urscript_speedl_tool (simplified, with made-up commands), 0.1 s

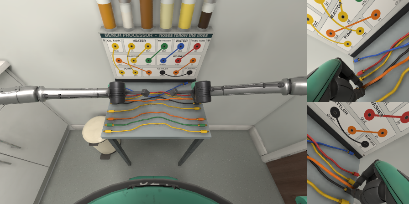R 209 507 400, 22 97 6, 14 -10 99, 0, tips 15 38 125, 16 55 126, 6 44 65, -10 42 58, -21 41 53. L -161 506 393, -21 98 5, 15 9 -98, 0, tips 15 -36 125, 16 -53 126, 6 -45 63, -10 -43 56, -22 -42 51. Base. Head 0 50. Camera 579, 0 80 60, 100 0 0

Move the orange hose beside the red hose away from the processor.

right: speedl(in_tool([0.003, -0.095, 0.092, -0.11, 0.04, -0.43]), a=5)
right: rq_move(255)
right: set_thumb([0.000, 0.000, 0.000])
right: set_index([0.000, 0.006, 0.011])
right: set_middle([0.000, 0.000, 0.000])
right: set_ring([0.000, 0.000, 0.000])
right: set_little([0.000, 0.000, 0.000])
left: speedl(in_tool([0.012, 0.115, 0.088, 0.12, 0.03, 0.45]), a=5)
left: rq_move(255)
left: set_thumb([0.000, 0.000, 0.000])
left: set_index([0.000, 0.000, 0.000])
left: set_middle([0.000, 0.000, 0.000])
left: set_ring([0.000, 0.000, 0.000])
left: set_little([0.000, 0.000, 0.000])
set_base([0.000, 0.000, 0.00])
set_head([0.00, 0.00])
